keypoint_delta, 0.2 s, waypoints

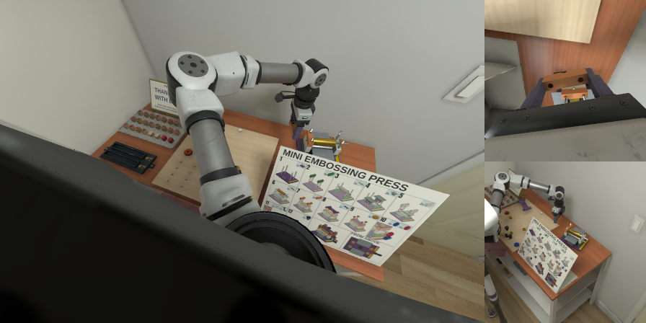R 211 483 485, 0 100 0, 1 0 100, 75. Base. Head 22 56. Camera 642, 0 83 56, 100 0 0

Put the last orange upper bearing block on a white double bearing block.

R555497498497501514503500487 B500500500
